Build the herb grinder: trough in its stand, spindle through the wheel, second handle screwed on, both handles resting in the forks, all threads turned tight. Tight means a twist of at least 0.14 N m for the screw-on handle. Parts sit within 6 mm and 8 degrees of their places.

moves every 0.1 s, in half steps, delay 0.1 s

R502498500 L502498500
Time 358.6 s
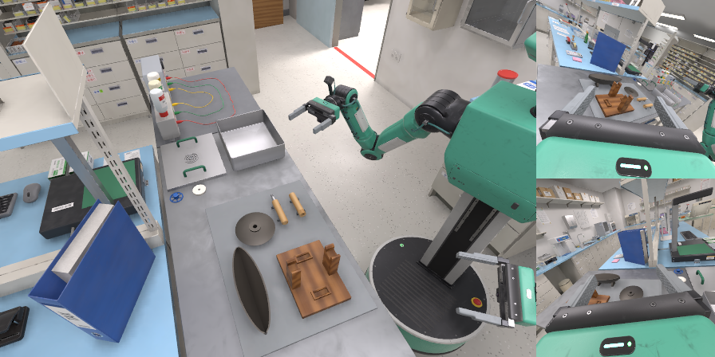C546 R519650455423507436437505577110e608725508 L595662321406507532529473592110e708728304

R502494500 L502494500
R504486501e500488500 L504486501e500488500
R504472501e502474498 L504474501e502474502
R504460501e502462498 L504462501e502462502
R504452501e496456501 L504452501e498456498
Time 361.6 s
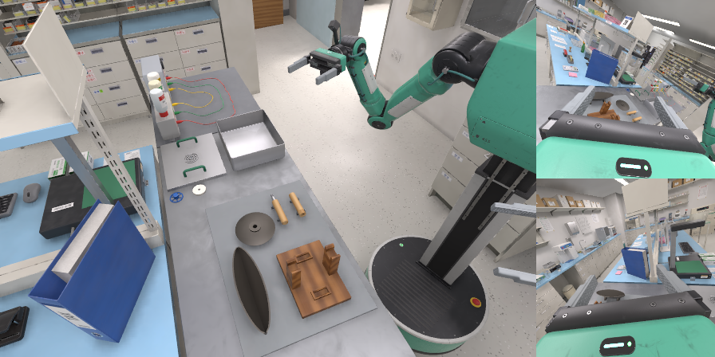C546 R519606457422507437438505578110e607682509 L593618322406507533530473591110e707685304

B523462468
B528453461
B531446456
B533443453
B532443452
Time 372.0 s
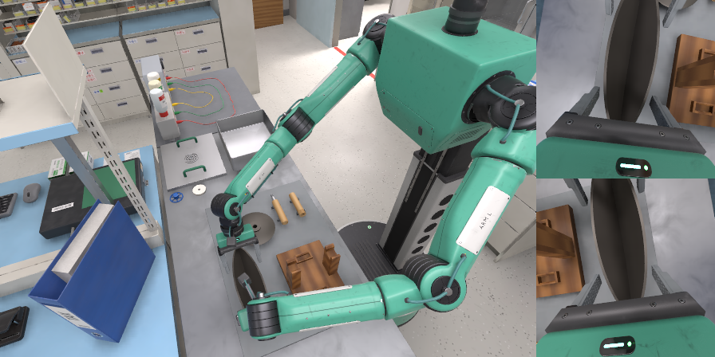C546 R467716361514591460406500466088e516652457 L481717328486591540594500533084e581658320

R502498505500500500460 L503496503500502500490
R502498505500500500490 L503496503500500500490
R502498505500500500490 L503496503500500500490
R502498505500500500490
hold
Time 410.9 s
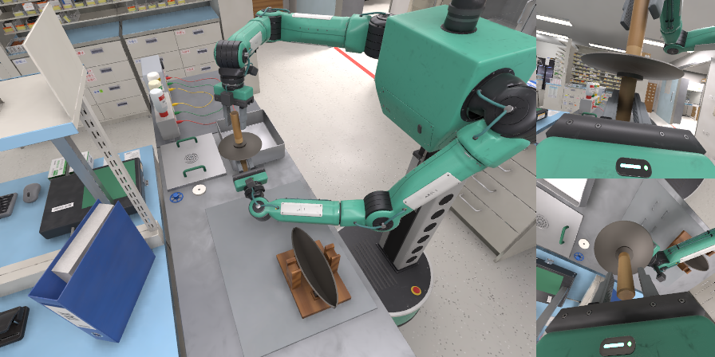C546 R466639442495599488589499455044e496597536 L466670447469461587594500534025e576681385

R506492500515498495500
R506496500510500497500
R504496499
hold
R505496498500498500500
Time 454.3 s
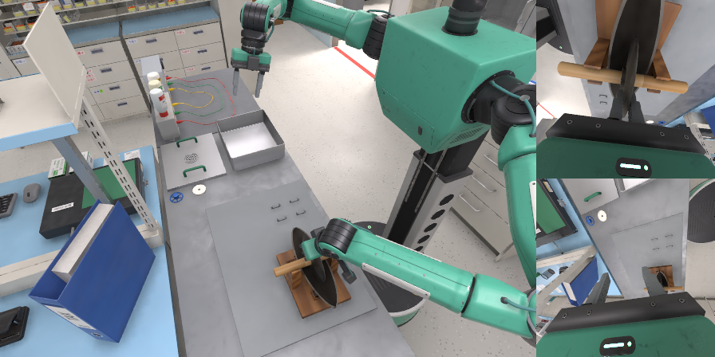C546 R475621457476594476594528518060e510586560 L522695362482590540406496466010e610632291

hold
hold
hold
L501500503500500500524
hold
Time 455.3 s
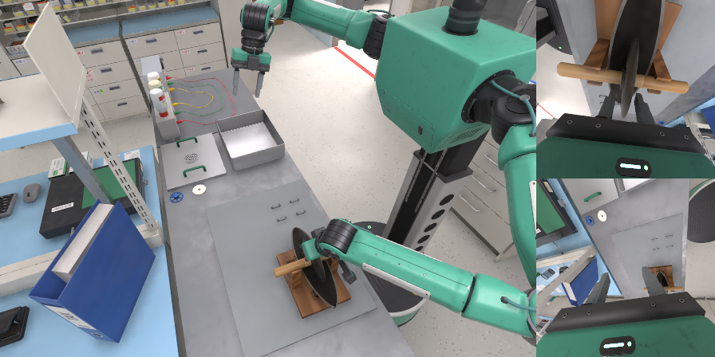C546 R475621457476594476594528518060e510586559 L522695362482590540406496466034e610632291

L508468490
L509458486e508474490
L512448483
L519440483
L527436484
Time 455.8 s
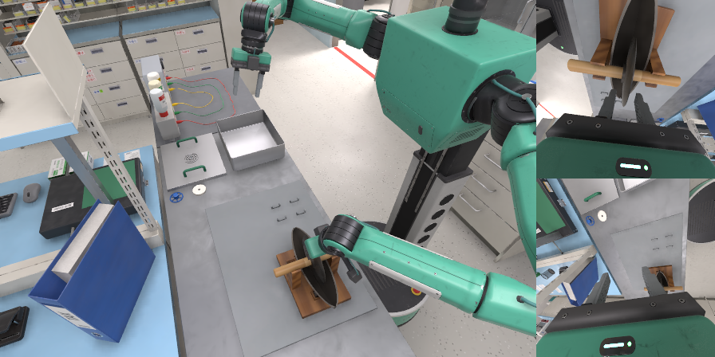C546 R475621457476594476594528518060e510586559 L524687359482590539406496466034e613627289

L530436488
L529440489
L526450492
L521462495
L514474497
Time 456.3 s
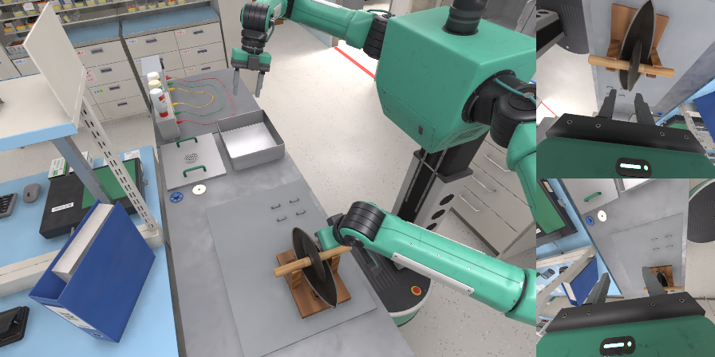C546 R475621457476594476594528518060e510586559 L530672355482590539406496466034e621620286

L510486497
L504494499
L504496501
hold
hold
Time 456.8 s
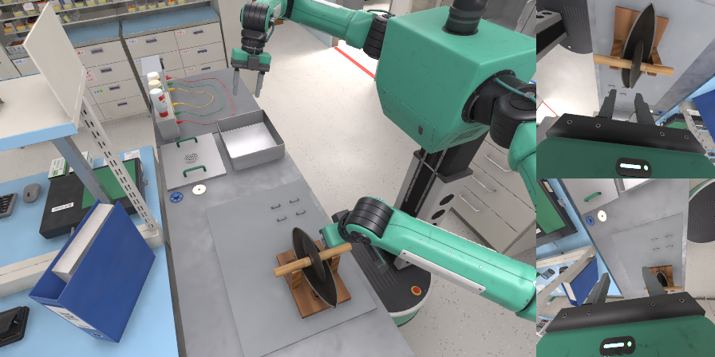C546 R475621457476594476594528518060e510586559 L532668355482590539406496466034e623618285

hold
hold
hold
L500500500
hold
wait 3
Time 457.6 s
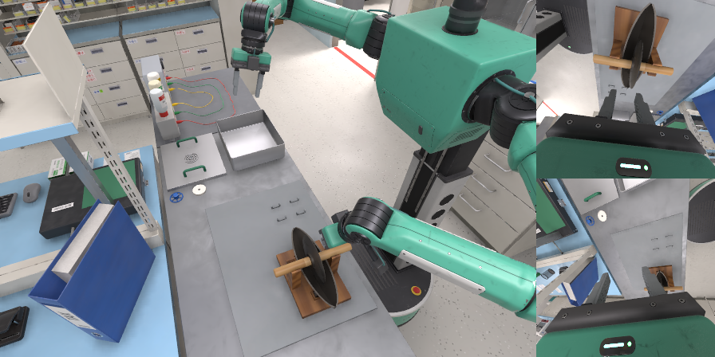C546 R475621457476594476594528518060e510586559 L532668354482590539406496466034e623618285

hold
hold
hold
hold
hold
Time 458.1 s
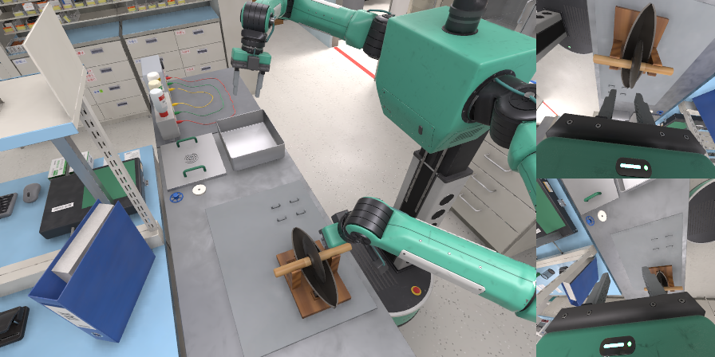C546 R475621457476594476594528518060e510586559 L532668354482590539406496466034e623618285

done
